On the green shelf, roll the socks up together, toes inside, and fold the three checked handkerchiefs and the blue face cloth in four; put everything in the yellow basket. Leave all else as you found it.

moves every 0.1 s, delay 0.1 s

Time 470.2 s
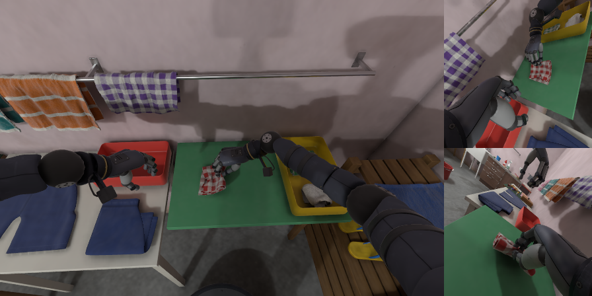C550 R502658353470595499405470496000t517544622i521559625m504557625r488554622l472555610e583602296 L445627327505600507441509420044t515483624i521424625m504424625r487424621l472422609e368549261 E500550

R506469500500507500500e524487499
R508470500500507500500e523488498
R509471500500507500500e521488497
R512473501500508500500e522488495
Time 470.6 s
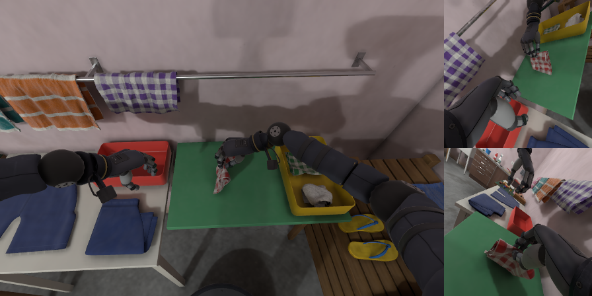C550 R505644354470595502405470506000t517544622i521559625m504557625r488554622l472555610e593596296 L445627327505600507441509420044t515483624i521424625m504424625r487424621l472422609e368549261 E500550

R516477501500510500500e523488493
R520481502499513499500
R524484502499514499500
R526486502499515499500
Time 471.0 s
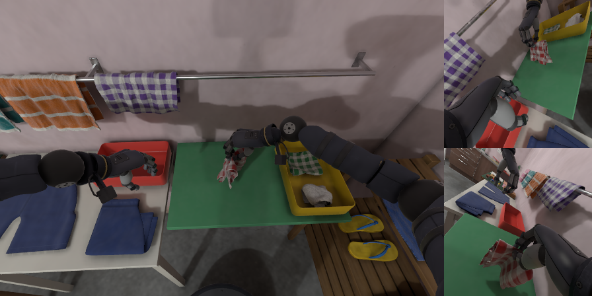C550 R513635355472596506407471523000t517544622i521559625m504557625r488554622l472555610e603591293 L445627327505600507441509420044t515483624i521424625m504424625r487424621l472422609e368550261 E500550

R527487502499515499500
R527487503499515498500
R527487503499515498500
R527488503499515498500
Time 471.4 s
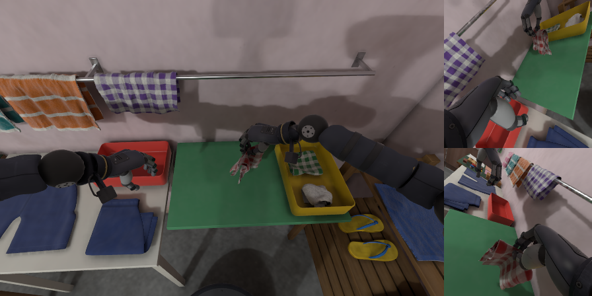C550 R525629356476596511414474544000t517544622i521559625m504557625r488554622l472555610e614585287 L445627327505600507441509420044t515483624i521424625m504424625r487424621l472422609e368550261 E500550

R527489504499515498500
R528489505500515499500
R529491505500515500500
R529494506501515500500
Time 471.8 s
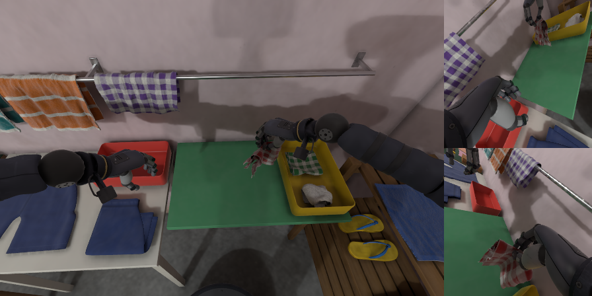C550 R538624358481597516426476563000t517544622i521559625m504557625r488554622l472555610e621580282 L445627327505600507441509420044t515483624i521424625m504424625r487424621l472422609e368550261 E500550

R530497507502514500500
R531499508502514501500
R531500508502515501500e510495486
R531501509502515501500
